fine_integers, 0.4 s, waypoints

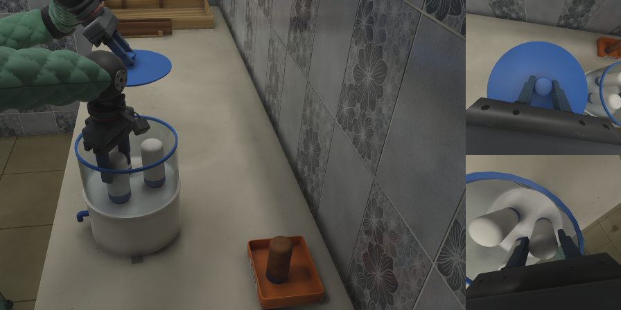R 667 -225 208, 0 0 -100, -57 -82 0, 57. L 724 97 309, 57 -12 -81, -22 -98 -1, 33. Base. Camera 701 -983 769, 22 78 -58, 97 -25 3
66721,-22542,20786,-29939,9398,-26,5675,72350,9726,30893,29115,-3248,9464,3257,0,0,0

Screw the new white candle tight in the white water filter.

66678,-22487,20812,-31051,-4901,-75,5675,72304,9771,30939,29100,-3239,9475,49,-6,1,4
